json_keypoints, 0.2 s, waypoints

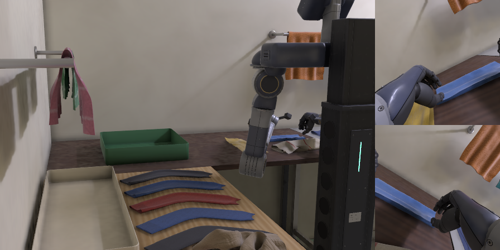R 500 -195 57, 58 12 -81, 81 0 58, 17, tips 15 31 124, 21 62 125, 4 63 125, -13 63 122, -27 64 110. L 504 25 60, 56 -26 -79, -81 0 -58, 16, tips 15 -31 124, 21 -62 125, 4 -63 125, -13 -63 121, -28 -65 110. Base. Camera -1286 880 468, 95 -26 -19, -26 -96 0
{"right": {"points": [431.1, -209.4, 153.3, 485.5, -194.7, 45.8, 515.3, -194.7, 67.2], "thumb": [15.3, 30.8, 124.2], "index": [20.9, 62.2, 124.9], "middle": [4.2, 62.6, 125.2], "ring": [-12.6, 62.9, 121.5], "little": [-26.9, 64.3, 109.6]}, "left": {"points": [437.0, 56.4, 154.9, 489.4, 25.3, 49.9, 519.0, 25.4, 71.0], "thumb": [15.3, -31.2, 124.1], "index": [21.0, -62.3, 125.2], "middle": [4.0, -62.8, 125.1], "ring": [-12.5, -62.8, 121.4], "little": [-28.0, -64.9, 109.5]}, "base": [0.0, 0.0, 0.000]}

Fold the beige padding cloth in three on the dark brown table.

{"right": {"points": [429.8, -210.2, 175.9, 476.2, -195.4, 64.7, 507.6, -195.4, 83.9], "thumb": [15.2, 30.7, 124.2], "index": [21.0, 62.7, 124.7], "middle": [3.9, 63.2, 125.0], "ring": [-12.6, 62.4, 121.4], "little": [-27.8, 63.5, 109.6]}, "left": {"points": [428.0, 56.0, 170.7, 478.7, 25.2, 64.8, 509.2, 25.1, 85.9], "thumb": [15.2, -31.0, 124.2], "index": [21.0, -62.2, 125.2], "ring": [-12.3, -62.0, 121.6], "little": [-27.9, -65.0, 109.5]}, "base": [-0.5, 0.1, 0.000]}
